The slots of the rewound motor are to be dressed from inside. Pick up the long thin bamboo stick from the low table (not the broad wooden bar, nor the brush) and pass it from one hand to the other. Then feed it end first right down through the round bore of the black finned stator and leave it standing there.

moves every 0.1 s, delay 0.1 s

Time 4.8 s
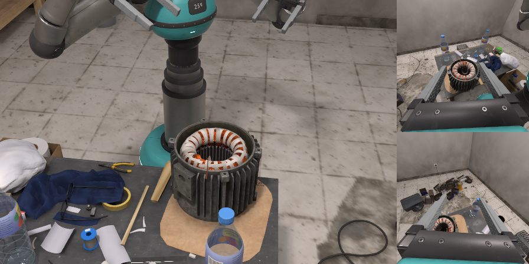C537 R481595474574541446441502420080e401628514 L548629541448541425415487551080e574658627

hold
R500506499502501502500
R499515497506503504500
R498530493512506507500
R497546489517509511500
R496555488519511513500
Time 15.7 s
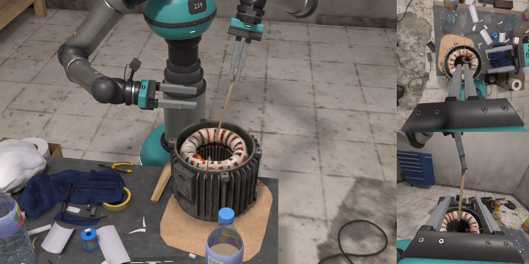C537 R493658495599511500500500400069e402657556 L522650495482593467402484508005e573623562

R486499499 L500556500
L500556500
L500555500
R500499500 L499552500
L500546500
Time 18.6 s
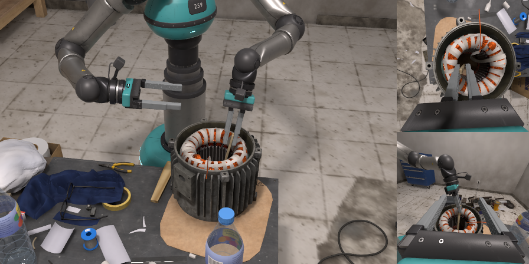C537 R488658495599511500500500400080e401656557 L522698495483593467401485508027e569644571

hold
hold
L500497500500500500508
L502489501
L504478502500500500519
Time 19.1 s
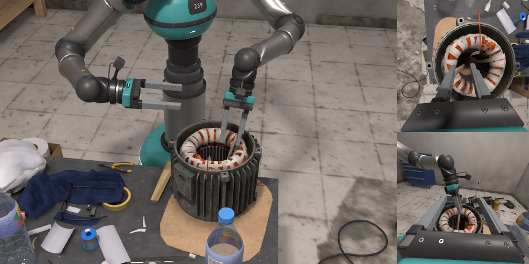C537 R488658495599511500500500400080e401656557 L523695496483593467401485508046e570643571

L506464505
L508455507500500500527
L508454509
L507460510500500500517
L505472508
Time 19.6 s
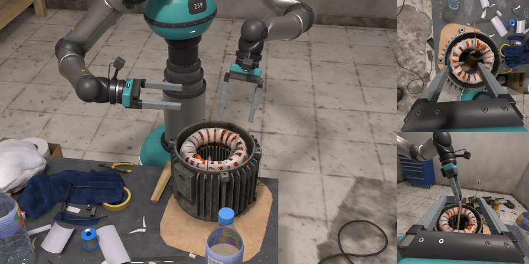C537 R488658495599511500500500400080e401656557 L526672500483593466401485508080e577634571

L503484505
L501493502
hold
hold
hold
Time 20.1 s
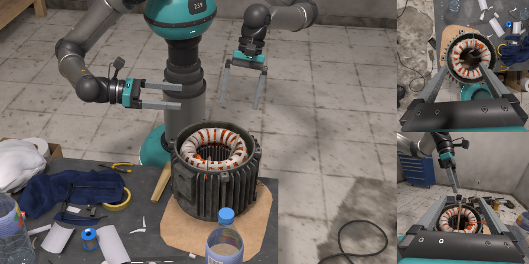C537 R488658495599511500500500400080e401656557 L527669501483593467401485508080e578632571

hold
hold
hold
hold
hold
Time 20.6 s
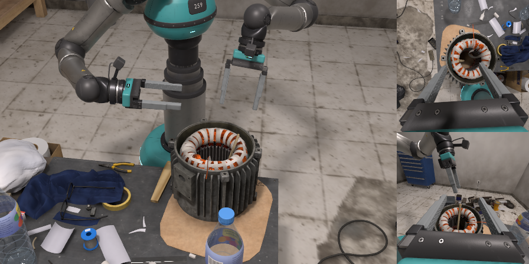C537 R488658495599511500500500400080e401656557 L527669501483593467401485508080e578632571

done
